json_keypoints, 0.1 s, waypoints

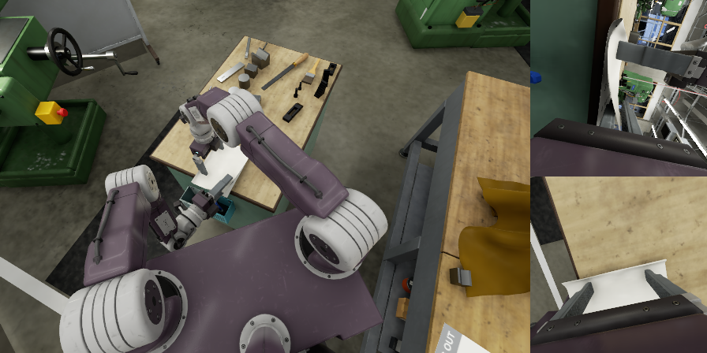R 516 -2 813, 0 0 -100, 71 -70 0, 110. L 407 -33 824, 55 -83 -7, 4 -6 100, 14. Camera 0 -21 1618, 42 -15 -89, -34 -94 0
{"right": {"points": [515.4, -2.4, 933.3, 469.7, 43.8, 813.3, 561.8, -47.8, 813.2]}, "left": {"points": [340.5, 66.5, 832.4, 407.4, -34.3, 840.4, 406.1, -32.1, 806.9]}}

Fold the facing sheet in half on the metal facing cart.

{"right": {"points": [515.0, -2.5, 929.7, 469.1, 43.3, 809.6, 561.3, -48.3, 809.8]}, "left": {"points": [323.6, 93.4, 834.5, 390.4, -7.3, 842.7, 389.2, -5.2, 809.1]}}
